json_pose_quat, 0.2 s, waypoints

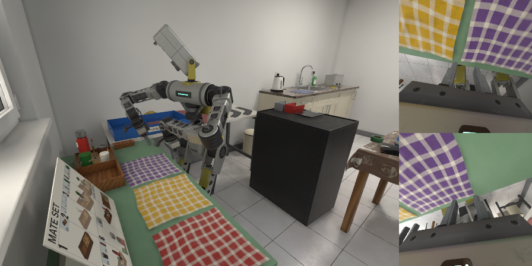R 224 -206 113, -33 14 -93, -49 -87 4, 37. L 247 52 89, -15 6 -99, -36 -93 0, 38. Base. Camera 902 746 592, -73 -58 -35, -62 78 -1
{"right": {"position": [0.224, -0.206, 0.113], "rotation": [0.026, -0.950, 0.250, 0.183], "gripper": 0.037}, "left": {"position": [0.247, 0.052, 0.089], "rotation": [0.016, -0.980, 0.181, 0.077], "gripper": 0.038}, "base": [0.000, 0.000, 0.000]}

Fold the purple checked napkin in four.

{"right": {"position": [0.182, -0.180, 0.074], "rotation": [0.037, -0.959, 0.191, 0.207]}, "left": {"position": [0.235, 0.039, 0.065], "rotation": [0.014, -0.981, 0.173, 0.083]}}
